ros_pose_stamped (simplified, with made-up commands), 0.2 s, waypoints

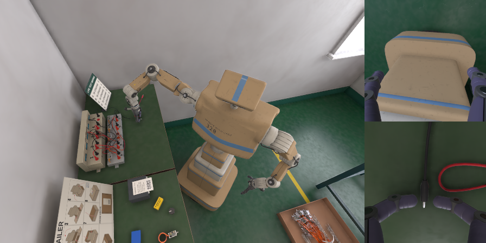R 168 -641 805, -3 5 -100, -83 -55 0, 22, tips 0 -19 130, 0 19 130. L 26 314 502, -13 -23 -96, 99 7 -15, 126, tips 0 75 146, 0 -74 147. Base. Camera 682 105 1890, -51 -33 -80, -57 82 2
right_pose: {position: {x: 0.1685, y: -0.6412, z: 0.8055}, orientation: {x: -0.880, y: 0.474, z: 0.026, w: 0.013}}
right_gripper: {position: 0.0215}
right_thumb: {thumb_x: 0.0000, thumb_y: -0.0193, thumb_z: 0.1300}
right_index: {index_x: 0.0000, index_y: 0.0189, index_z: 0.1303}
left_pose: {position: {x: 0.0260, y: 0.3137, z: 0.5019}, orientation: {x: 0.670, y: 0.730, z: -0.131, w: 0.031}}
left_gripper: {position: 0.1261}
left_thumb: {thumb_x: 0.0000, thumb_y: 0.0745, thumb_z: 0.1460}
left_index: {index_x: 0.0000, index_y: -0.0740, index_z: 0.1466}
base: {forward: 0.0000, left: 0.0000, turn_left: 0.000}

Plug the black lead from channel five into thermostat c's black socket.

right_pose: {position: {x: 0.1694, y: -0.6414, z: 0.7988}, orientation: {x: -0.881, y: 0.473, z: 0.024, w: 0.013}}
right_thumb: {thumb_x: 0.0000, thumb_y: -0.0192, thumb_z: 0.1300}
right_index: {index_x: 0.0000, index_y: 0.0196, index_z: 0.1302}
left_pose: {position: {x: 0.0261, y: 0.3137, z: 0.5019}, orientation: {x: 0.670, y: 0.730, z: -0.131, w: 0.031}}
base: {forward: -0.0001, left: 0.0001, turn_left: 0.000}
